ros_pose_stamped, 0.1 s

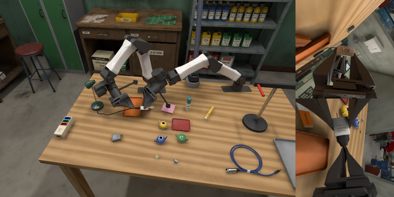R 315 -412 92, 62 52 -58, 58 20 79, 7. L 311 -344 79, 55 -75 -37, 68 15 72, 39. Camera 1047 -322 821, -74 -1 -67, 1 100 -1
right_pose: {position: {x: 0.3154, y: -0.4122, z: 0.0915}, orientation: {x: 0.462, y: 0.761, z: 0.432, w: 0.146}}
right_gripper: {position: 0.0065}
left_pose: {position: {x: 0.3114, y: -0.3443, z: 0.0790}, orientation: {x: 0.653, y: 0.506, z: -0.016, w: 0.563}}
left_gripper: {position: 0.0394}

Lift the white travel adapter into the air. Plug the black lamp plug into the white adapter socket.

right_pose: {position: {x: 0.3145, y: -0.4086, z: 0.0910}, orientation: {x: 0.462, y: 0.760, z: 0.435, w: 0.143}}
right_gripper: {position: 0.0019}
left_pose: {position: {x: 0.3113, y: -0.3449, z: 0.0795}, orientation: {x: 0.652, y: 0.506, z: -0.017, w: 0.564}}
left_gripper: {position: 0.0346}
